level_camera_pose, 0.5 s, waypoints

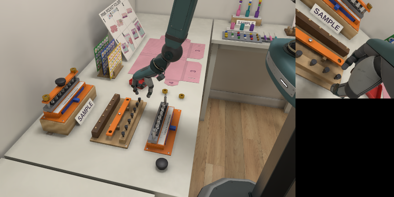R -21 595 820, 1 100 0, -91 1 41, 22, tips 15 20 124, 15 72 126, 6 43 74. Base. Camera 1486, 0 60 80, 100 0 0
R495649455501600500409501541022t500500500i500500500m500500500 B500500500

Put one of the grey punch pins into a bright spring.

R492653461500600500410500544021t500501500
